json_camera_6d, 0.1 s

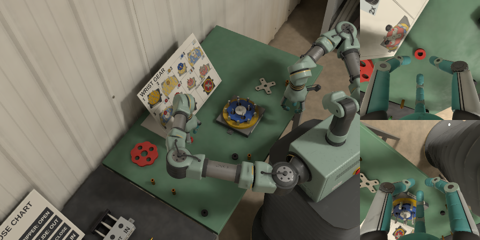R 489 -54 1855, 11 56 82, -41 78 -48, 26, tips 0 -21 147, 18 10 146, -18 10 147. L 39 67 1911, 11 56 82, 83 -50 23, 46, tips 0 31 146, 27 -15 146, -27 -15 146. Base. Camera 1676, -11 -56 -82
{"right": {"position": [0.489, -0.054, 1.855], "rotation": [0.905, 0.286, -0.314, -0.411, 0.777, -0.477], "gripper": 0.026, "thumb": [0.000, -0.021, 0.147], "index": [0.018, 0.010, 0.146], "middle": [-0.018, 0.010, 0.147]}, "left": {"position": [0.039, 0.067, 1.911], "rotation": [-0.544, -0.661, 0.517, 0.832, -0.502, 0.234], "gripper": 0.046, "thumb": [0.000, 0.031, 0.146], "index": [0.027, -0.015, 0.146], "middle": [-0.027, -0.015, 0.146]}, "base": [0.000, 0.000, 0.000]}

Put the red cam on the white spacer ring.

{"right": {"position": [0.489, -0.054, 1.855], "rotation": [0.905, 0.287, -0.314, -0.412, 0.777, -0.477], "gripper": 0.026, "thumb": [0.000, -0.021, 0.147], "index": [0.018, 0.011, 0.147], "middle": [-0.018, 0.011, 0.147]}, "left": {"position": [0.040, 0.071, 1.916], "rotation": [-0.544, -0.661, 0.517, 0.832, -0.503, 0.234], "gripper": 0.046, "thumb": [0.000, 0.031, 0.147], "index": [0.027, -0.015, 0.146], "middle": [-0.027, -0.016, 0.146]}, "base": [0.000, 0.000, 0.000]}
